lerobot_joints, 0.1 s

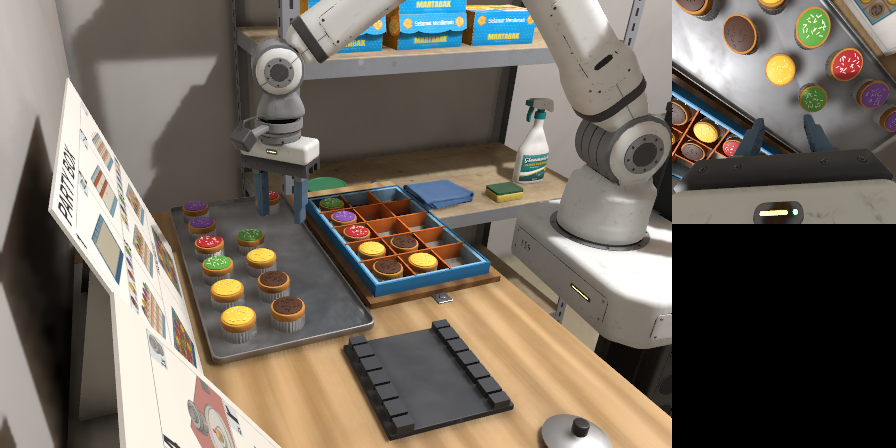R joints 6 32 95 0 54 -57, 620 -61 857, -1 0 -100, 78 -63 0, 53. Torso joints 381. Base. Camera 760 723 1250, -25 -85 -46, -96 27 2
{"j1.pos": 6.2, "j2.pos": 32.0, "j3.pos": 94.5, "j4.pos": 0.0, "j5.pos": 53.7, "j6.pos": -57.2, "grip.pos": 48, "t1.pos": 381.3, "forward.pos": 0.0, "left.pos": 0.0, "turn_left.pos": 0.0}

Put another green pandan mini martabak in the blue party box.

{"j1.pos": 7.1, "j2.pos": 37.2, "j3.pos": 86.5, "j4.pos": -0.1, "j5.pos": 56.2, "j6.pos": -57.9, "grip.pos": 48, "t1.pos": 381.3, "forward.pos": 0.0, "left.pos": 0.0, "turn_left.pos": 0.0}
